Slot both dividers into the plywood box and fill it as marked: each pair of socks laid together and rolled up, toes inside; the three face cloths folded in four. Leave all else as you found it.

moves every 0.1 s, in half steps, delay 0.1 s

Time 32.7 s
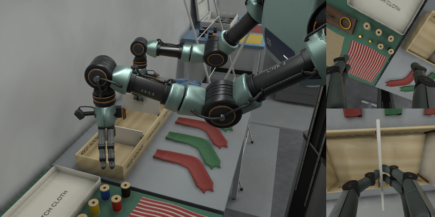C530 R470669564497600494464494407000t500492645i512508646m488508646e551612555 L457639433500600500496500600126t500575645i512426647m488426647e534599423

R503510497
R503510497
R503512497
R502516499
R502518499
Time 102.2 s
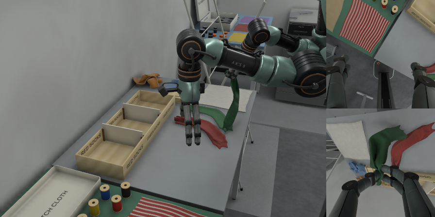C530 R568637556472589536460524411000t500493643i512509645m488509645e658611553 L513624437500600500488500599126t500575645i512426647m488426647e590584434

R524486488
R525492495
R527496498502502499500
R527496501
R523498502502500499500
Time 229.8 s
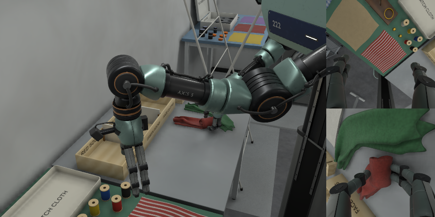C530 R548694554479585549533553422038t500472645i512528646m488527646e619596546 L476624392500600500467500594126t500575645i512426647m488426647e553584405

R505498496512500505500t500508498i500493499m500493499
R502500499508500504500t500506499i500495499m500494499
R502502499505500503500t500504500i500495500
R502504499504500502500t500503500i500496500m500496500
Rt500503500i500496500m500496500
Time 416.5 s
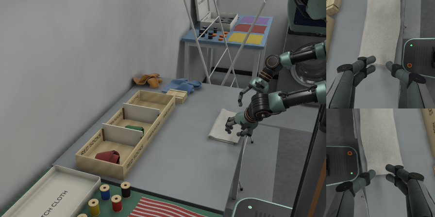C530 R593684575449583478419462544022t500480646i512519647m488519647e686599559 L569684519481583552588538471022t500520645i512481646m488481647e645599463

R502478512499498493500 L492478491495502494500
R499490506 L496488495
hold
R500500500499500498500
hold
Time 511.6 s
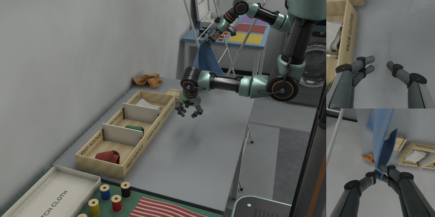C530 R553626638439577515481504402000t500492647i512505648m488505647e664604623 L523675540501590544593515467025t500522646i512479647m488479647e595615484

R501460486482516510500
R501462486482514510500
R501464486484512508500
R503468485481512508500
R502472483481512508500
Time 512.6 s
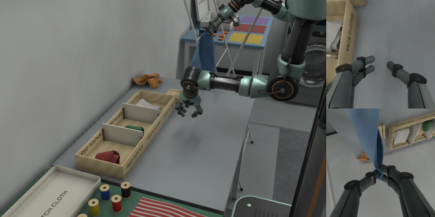C530 R552612630431572505459467415000t500492647i512505648m488505647e667597633 L523675540501590544593515467025t500522646i512479647m488479647e595615484

R494494461471508503500
R491494455470508501500
R490494451469508500500
R488494448467506498500
R487494443466506500500
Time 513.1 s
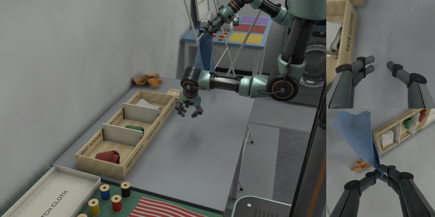C530 R550610619430570490454444431000t500492647i512504648m488505647e662605623 L523675540501590544593515467025t500522646i512479647m488479647e595615484

R488496445467506498500
R488496445466504497500
R487496446469502497500
R487496446469502497500
R488496451472502497500
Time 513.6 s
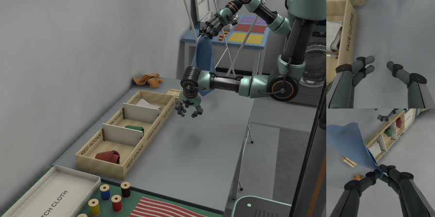C530 R546610605430567474450429451000t500492647i512504648m488505647e655611610 L523675540501590544593515467025t500522646i512479647m488479647e595615484

R490498456476502496500
R491498461479502497500
R493498467482502497500
R495498475487500497500
R497498484490500498500
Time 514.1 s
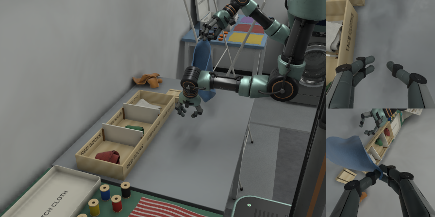C530 R543609593432562461447421469000t500492647i512504648m488505647e648615597 L523676540501590544593515467025t500522646i512479647m488479647e595615484

R500498490
hold
hold
R503498500
hold
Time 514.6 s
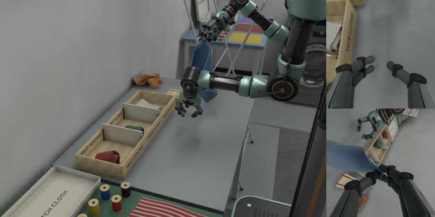C530 R542609591432561458446421472000t500492647i512504648m488505647e647615594 L523676540501590544593515467025t500522646i512479647m488479647e595615484

hold
hold
hold
hold
hold
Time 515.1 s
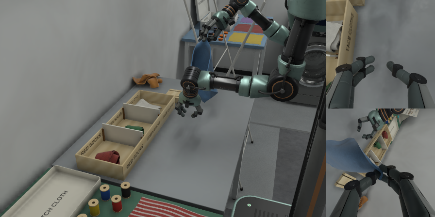C530 R542609591432561458446421472000t500492647i512504648m488505647e647615594 L523676540501590544593515467025t500522646i512479647m488479647e595615484

hold
hold
hold
hold
hold
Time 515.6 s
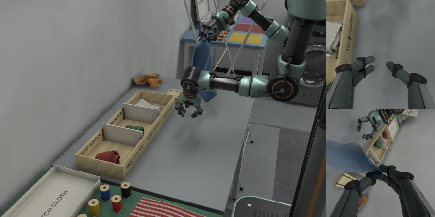C530 R542609591432561458446421472000t500492647i512504648m488505647e647615594 L523676540501590544593515467025t500522646i512479647m488479647e595615484

hold
hold
hold
hold
hold
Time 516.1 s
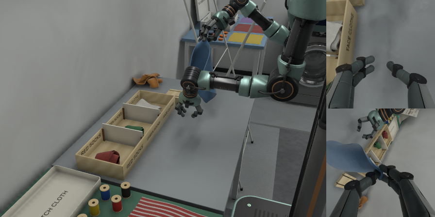C530 R542609591432561458446421472000t500492647i512504648m488505647e647615594 L523676540501590544593515467025t500522646i512479647m488479647e595615484

hold
hold
hold
hold
hold
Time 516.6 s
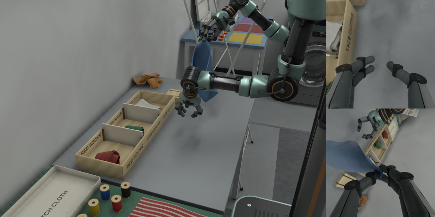C530 R542609591432561458446421472000t500492647i512504648m488505647e647615594 L523676540501590544593515467025t500522646i512479647m488479647e595615484

hold
hold
hold
hold
hold
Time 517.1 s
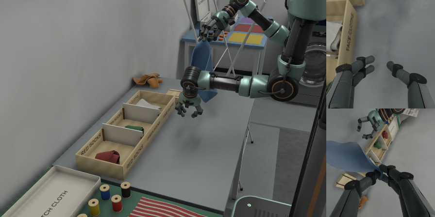C530 R542609591432561458446421472000t500492647i512504648m488505647e647615594 L523676540501590544593515467025t500522646i512479647m488479647e595615484

hold
hold
hold
hold
hold
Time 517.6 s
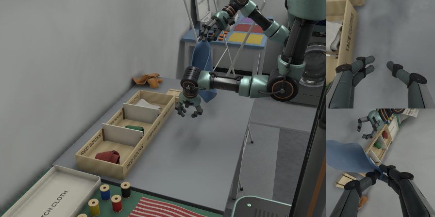C530 R542609591432561458446421472000t500492647i512504648m488505647e647615594 L523676540501590544593515467025t500522646i512479647m488479647e595615484

hold
hold
hold
hold
hold
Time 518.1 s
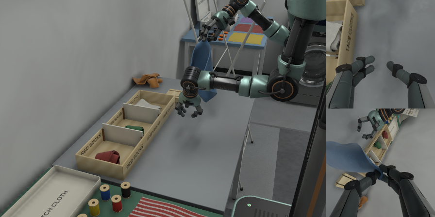C530 R542609591432561458446421472000t500492647i512504648m488505647e647615594 L523676540501590544593515467025t500522646i512479647m488479647e595615484

hold
hold
hold
hold
hold
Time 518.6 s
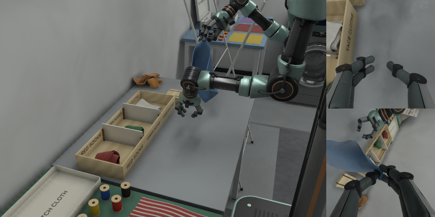C530 R542609591432561458446421472000t500492647i512504648m488505647e647615594 L523676540501590544593515467025t500522646i512479647m488479647e595615484

hold
hold
hold
hold
hold
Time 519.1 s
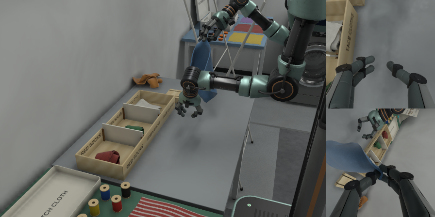C530 R542609591432561458446421472000t500492647i512504648m488505647e647615594 L523676540501590544593515467025t500522646i512479647m488479647e595615484

hold
hold
hold
hold
hold
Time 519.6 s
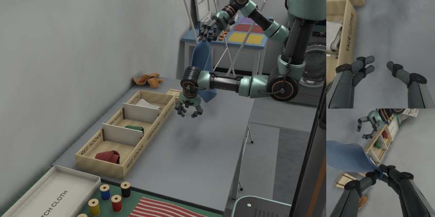C530 R542609591432561458446421472000t500492647i512504648m488505647e647615594 L523676540501590544593515467025t500522646i512479647m488479647e595615484

hold
hold
hold
hold
hold
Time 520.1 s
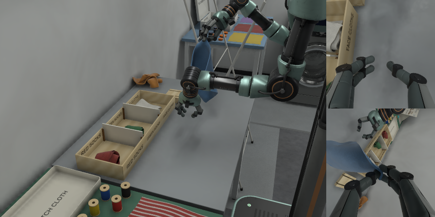C530 R542609591432561458446421472000t500492647i512504648m488505647e647615594 L523676540501590544593515467025t500522646i512479647m488479647e595615484

hold
hold
hold
hold
hold
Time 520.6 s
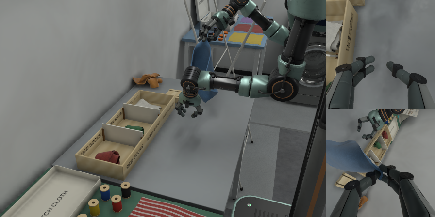C530 R542609591432561458446421472000t500492647i512504648m488505647e647615594 L523676540501590544593515467025t500522646i512479647m488479647e595615484

hold
hold
hold
hold
hold
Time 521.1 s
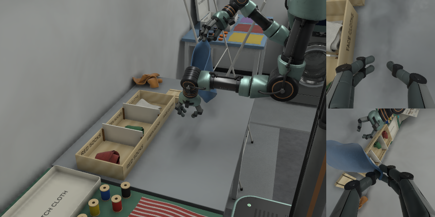C530 R542609591432561458446421472000t500492647i512504648m488505647e647615594 L523676540501590544593515467025t500522646i512479647m488479647e595615484

hold
Lt500501500
L503498500502500499500
L504496502504500499500
L504496502507500496500
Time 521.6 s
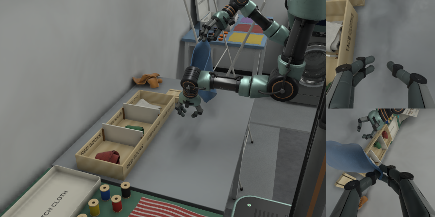C530 R542609591432561458446421472000t500492647i512504648m488505647e647615594 L523675540502589545593515467026t500522646i512479647m488479647e595615484

L507494502513502494500i500499500m500499500
L509492505516502492500
L511492507518502490500t500501500i500498500m500498500
L512492508522502489500
L512492508525502490500t500502500i500498500
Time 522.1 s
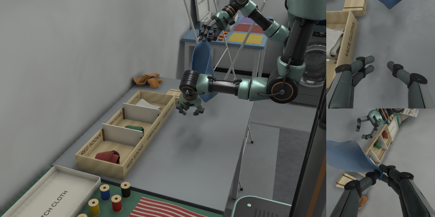C530 R542609591432561458446421472000t500492647i512504648m488505647e647615594 L525674542508583555594513467027t500523646i512478647m488478647e594615481

L513490510528502487500i500499500m500499500
L515488511530502486500t500502500i500499500m500499500
L516490510530502486500i500499500m500499500
L517490512531502484500i500498500m500498500
L516488513531502484500t500501500
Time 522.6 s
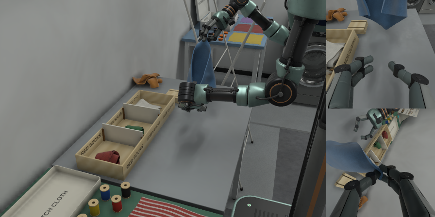C530 R542609591432561458446421472000t500492647i512504648m488505647e647615594 L529671545519562576595509469032t500525646i512476647m488476647e589614474

L517488514531502484500t500502500i500498500m500498500
L517490514534502485500t500501500
L517490514533502486500t500502500
L516490513530502486500t500501500i500499500m500499500
L516490513530502486500t500501500i500499500m500498500
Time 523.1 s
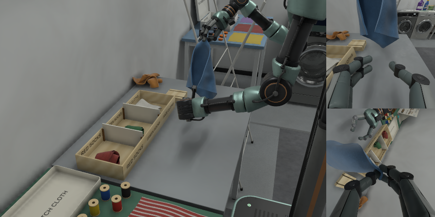C530 R542609591432561458446421472000t500492647i512504648m488505647e647615594 L533668550528534590595505469036t500527646i512474647m488474647e584614475

L516490513528504487500t500501500m500499500
L515490511525504487500i500499500m500499500
L513492510524502488500
L513494510521500491500t500501500i500499500m500499500
L510494510515502493500
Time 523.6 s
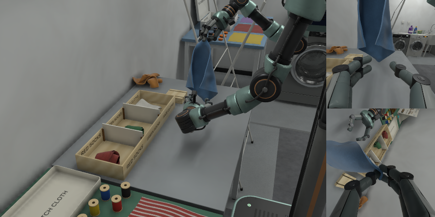C530 R542609591432561458446421472000t500492647i512504648m488505647e647615594 L536665553532507595595501468038t500528646i512473647m488473647e577612480

L508494506513502494500
L505496503509502495500
L504496502506500498500
L504496502
hold
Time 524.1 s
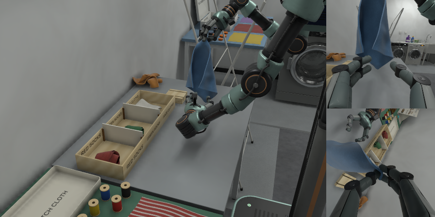C530 R542609591432561458446421472000t500492647i512504648m488505647e647615594 L537664555533497594594500467040t500529646i512473647m488472647e573610483

hold
hold
hold
hold
R502498499500498500500 L502498499500502500500
R499498498502494499500 L503496497
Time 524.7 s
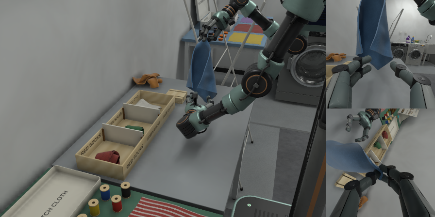C530 R542609591432561458446421472000t500492647i512504648m488505647e647615594 L538664555533497594595500467040t500529646i512473647m488472647e573610483

R497498500503488497500 L503494497
R496498498502482496500 L504494499498502501500
R494496499503478495500 L504490499
R494496499505474496500 L504490499497504500500t500499500
R493498498503470497500 L504490499
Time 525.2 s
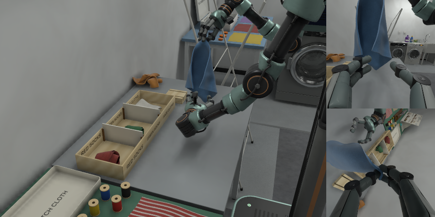C530 R541609591440564451448423463000t500492647i512504648m488505647e640614599 L538663555534497594594500466040t500529646i512473647m488472647e575611482

R490498498502468496500 L506488498498504501500i500501500m500501500
R489498499500466497500 L506486498498504501500
R490498498500466500500 L503486497498504501500
R490498498500466500500 L506488498498504501500
R490498498497468500500 L506488498498504501500t500499500
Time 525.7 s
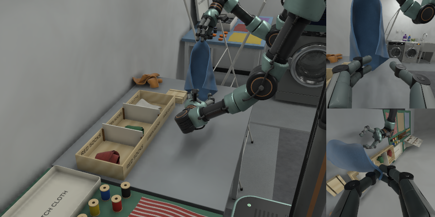C530 R538610590460566436462425447000t500492647i512505648m488505647e625611606 L539660554538500592592500462038t500528646i512473647m488473647e578612480

R492498499496470501500 L506488498498504501500
R493498498494472502500 L503490497500504500500
R495498497495476504500 L503492497500504500500
R496498498495480504500 L504492499
R497498500497486503500 L504492499498502501500
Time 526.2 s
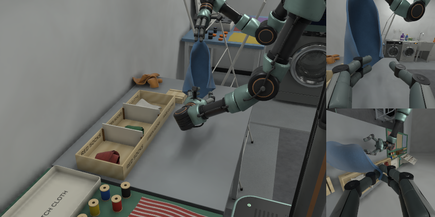C530 R536609589478562425478422442000t500492646i512505648m488505647e616607608 L540658554541501591591500459037t500527646i512473647m488473647e578612480

R499498498498492501500
hold
hold
hold
hold
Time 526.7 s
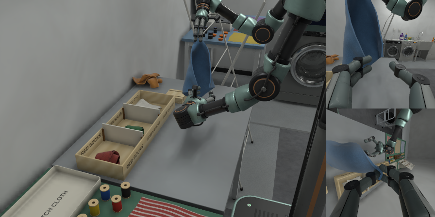C530 R535609589481561423481421442000t500492646i512505648m488505647e614607608 L540657554542502591591500458037t500527646i512473647m488473647e579612480

hold
hold
hold
hold
hold
